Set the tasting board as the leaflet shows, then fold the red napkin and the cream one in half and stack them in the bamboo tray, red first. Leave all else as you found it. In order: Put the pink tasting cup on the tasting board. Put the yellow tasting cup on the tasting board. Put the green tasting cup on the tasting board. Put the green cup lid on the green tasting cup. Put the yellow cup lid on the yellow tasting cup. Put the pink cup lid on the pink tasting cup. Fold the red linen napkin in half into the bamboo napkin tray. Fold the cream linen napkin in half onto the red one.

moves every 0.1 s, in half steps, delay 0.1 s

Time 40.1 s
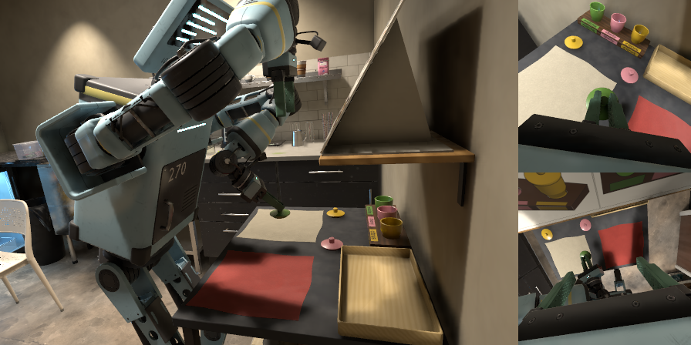C514 R515513437500600501474501404110e477493378 L516582471573569504506500400014e522503515

L603500540500514500500
L603500540499514498500
L603500540498514499500
L603500540498514501500e502510616
L603500540500514500500e498534625
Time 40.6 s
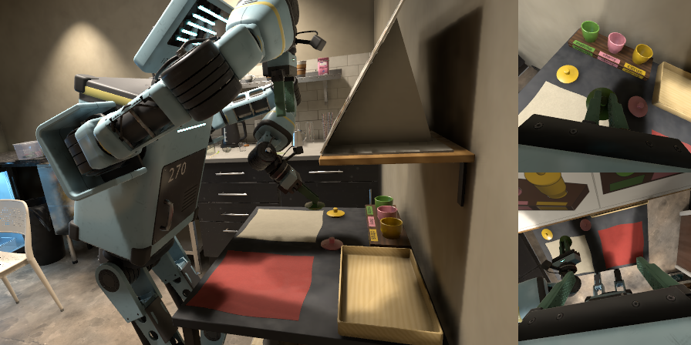C514 R514513437501600501474501404110e477492378 L544581482573569494493500400014e525501545

L603502542500514500500e491538608
L605500541499514498500e485530594
L605500539499514498500e483528580
L605498539498514499500e483514559
L603502535498514501500e487518543
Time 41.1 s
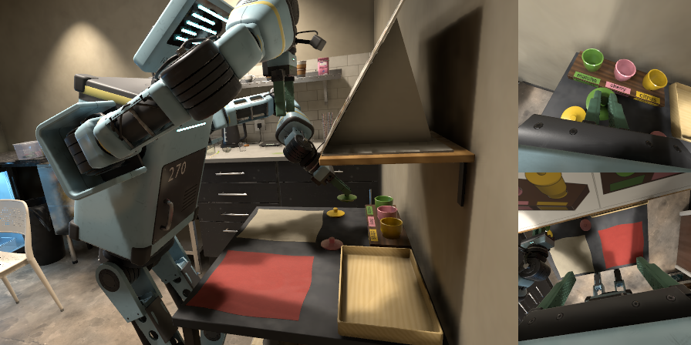C514 R514513437500600501474501404110e477492378 L572582493572568485480500402014e521509568

L606502528500512500500e492522525
L600502515500508500500e502516499
L586504503499506498500e509508479
L563508495500504500500
L543504490
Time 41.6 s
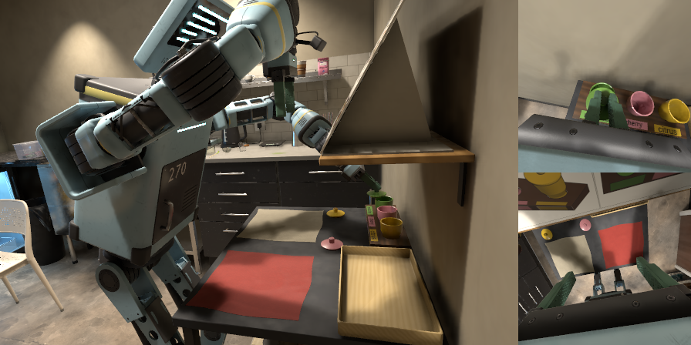C514 R515513437500600501474501404110e477492378 L596582497570568480473500404014e522512568

L519506493
L505504496
hold
hold
hold
L500510500
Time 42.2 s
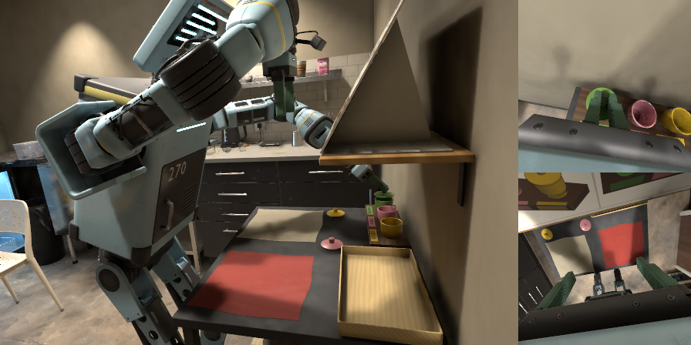C514 R514513437500600501474501404110e477492378 L599583496570569480473500404014e523513566

L500518500
L500520500
L501516498
hold
hold
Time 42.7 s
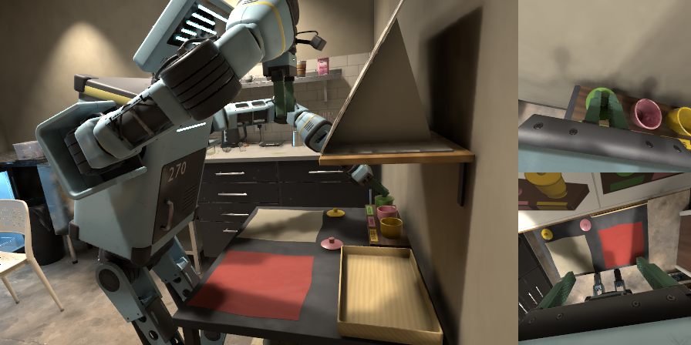C514 R514513437500600501474501404110e477492378 L599587496570568480473500404014e523516565

hold
L498506501498500501519
hold
hold
L502498499
L498494501
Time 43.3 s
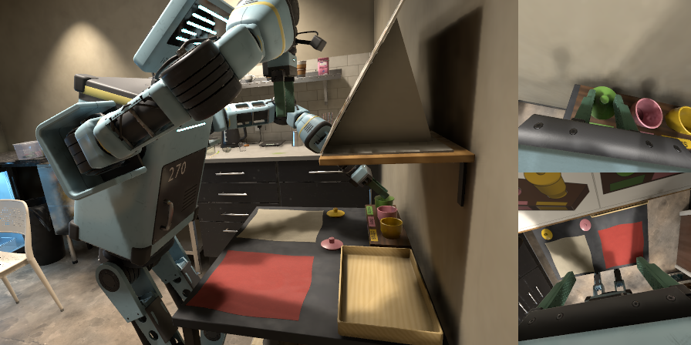C514 R515513437500600501474501404110e477492378 L599588496570568480473499404033e523516565

L481480505
L462468511e488472530
L435466518e480470547
L411474525e473480560
L402486530e471492558
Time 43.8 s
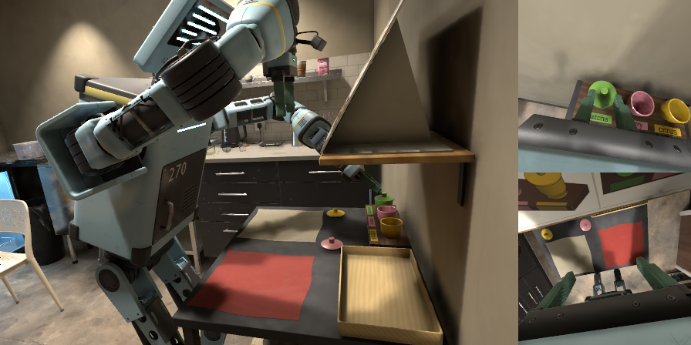C514 R515513437500600501474501404110e478493378 L588582499570568479473499404033e519511575

L400498528
L397508527
L399518526501502502507e475516542
L417528521
L434536517
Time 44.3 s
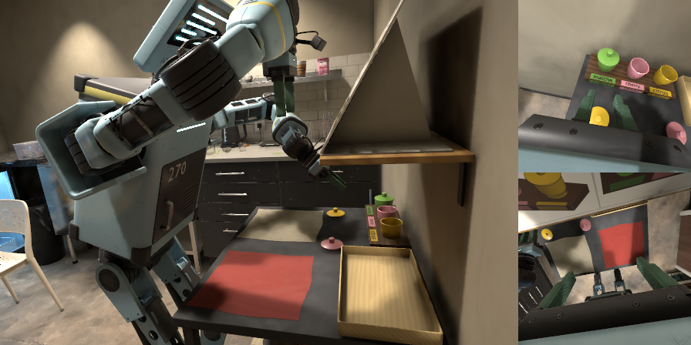C514 R514513437500600501474501404110e477493378 L562583506570568479472499404040e512514588

L457538510e491542513
L478532504e495536505
L494522500
L501510498
hold
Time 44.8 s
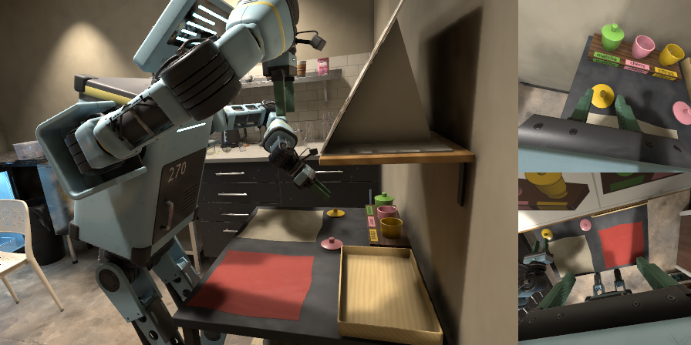C514 R514513437500600501474501404110e477492378 L554590508570568479472499404040e511521589

L500502500
hold
hold
L510516497502500499500
L521532494
L525538493
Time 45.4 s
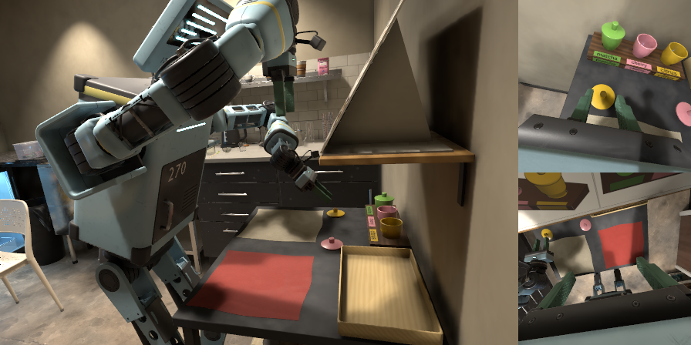C514 R514513437500600501474501404110e477492378 L556594507570568479472500404040e512523587

L524534495
L517530495
L512522497
L508512498
hold
